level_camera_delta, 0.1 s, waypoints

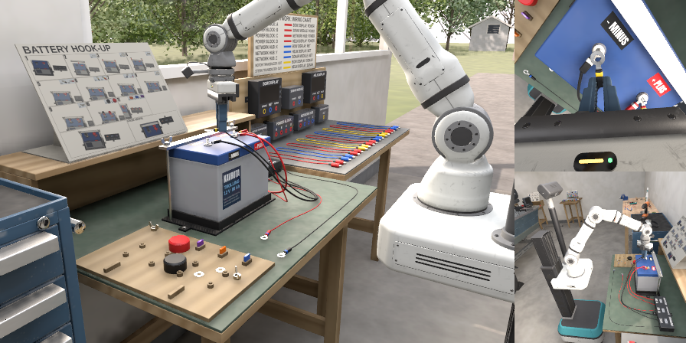R -93 232 1154, 0 100 0, -34 0 94, 8. Base. Camera 487, 0 30 96, 100 -1 0

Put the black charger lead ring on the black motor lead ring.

R498511501500500501492 B500500500
